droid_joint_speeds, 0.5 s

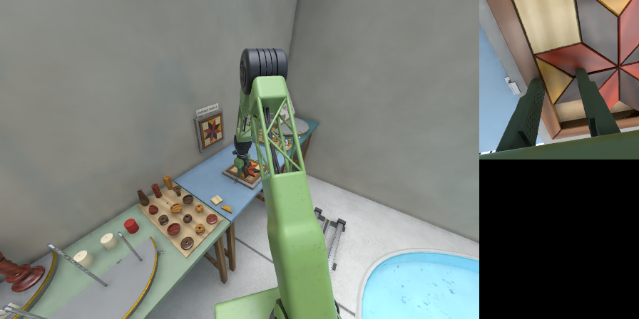R joints 1 41 110 0 28 -42, 809 -9 29, 0 0 -100, 65 -76 0, 40. Torso joints 554. Base. Head -12 36. Camera 26 176 721, 79 -17 -58, -21 -98 0

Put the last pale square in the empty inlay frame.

[0.00, 0.00, 0.00, -0.01, 0.00, 0.01, 0.63, 0.000, 0.000, 0.000, 0.000, 0.00, 0.00]
